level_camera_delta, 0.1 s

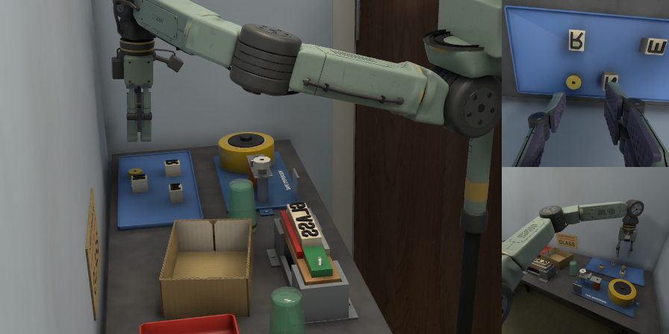R -236 533 1514, -8 100 -2, 21 -1 -98, 46. Base. Camera 649, -1 38 92, 100 4 0

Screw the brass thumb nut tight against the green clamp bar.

R487528516500507503500 B500500500
